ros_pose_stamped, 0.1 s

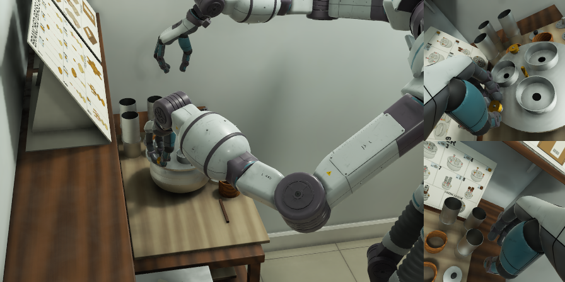R 801 -325 274, -1 0 -100, 100 6 -1, 32, tips 21 31 153, 34 84 155, 9 84 154. L 779 50 149, 0 0 -100, -64 76 0, 17, tips 18 -41 151, 36 -79 154, 7 -78 155. Base. Camera 452 1608 1174, 10 -85 -52, -99 -12 1
right_pose: {position: {x: 0.8006, y: -0.3250, z: 0.2744}, orientation: {x: -0.686, y: -0.727, z: 0.004, w: 0.003}}
right_gripper: {position: 0.0321}
right_thumb: {thumb_x: 0.0209, thumb_y: 0.0315, thumb_z: 0.1533}
right_index: {index_x: 0.0336, index_y: 0.0840, index_z: 0.1549}
right_middle: {middle_x: 0.0091, middle_y: 0.0840, middle_z: 0.1542}
left_pose: {position: {x: 0.7787, y: 0.0498, z: 0.1494}, orientation: {x: 0.343, y: -0.939, z: -0.002, w: 0.001}}
left_gripper: {position: 0.0168}
left_thumb: {thumb_x: 0.0176, thumb_y: -0.0413, thumb_z: 0.1514}
left_index: {index_x: 0.0356, index_y: -0.0789, index_z: 0.1536}
left_middle: {middle_x: 0.0074, middle_y: -0.0781, middle_z: 0.1545}
base: {forward: 0.0000, left: 0.0000, turn_left: 0.000}

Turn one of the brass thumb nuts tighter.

right_pose: {position: {x: 0.8004, y: -0.3250, z: 0.2751}, orientation: {x: -0.686, y: -0.727, z: 0.004, w: 0.003}}
right_thumb: {thumb_x: 0.0210, thumb_y: 0.0313, thumb_z: 0.1534}
right_index: {index_x: 0.0336, index_y: 0.0837, index_z: 0.1549}
right_middle: {middle_x: 0.0091, middle_y: 0.0841, middle_z: 0.1542}
left_pose: {position: {x: 0.7783, y: 0.0496, z: 0.1502}, orientation: {x: 0.342, y: -0.940, z: -0.002, w: 0.001}}
left_gripper: {position: 0.0315}
left_thumb: {thumb_x: 0.0196, thumb_y: -0.0313, thumb_z: 0.1524}
left_index: {index_x: 0.0346, index_y: -0.0869, index_z: 0.1546}
left_middle: {middle_x: 0.0084, middle_y: -0.0851, middle_z: 0.1545}
base: {forward: -0.0001, left: 0.0000, turn_left: 0.000}
